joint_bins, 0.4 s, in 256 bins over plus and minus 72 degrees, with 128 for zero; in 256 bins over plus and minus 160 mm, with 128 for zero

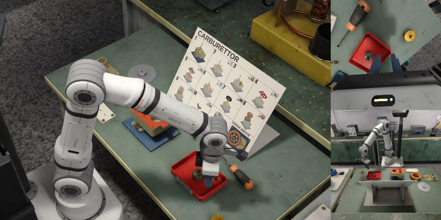R joints 37 8 117 0 56 5, 393 -249 110, -1 1 -100, -67 -74 0, 28. Torso joints 352. Base. Camera -184 -829 1292, 40 55 -73, 81 -58 0

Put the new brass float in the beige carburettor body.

144 138 123 128 123 112 66 128 128 128 128
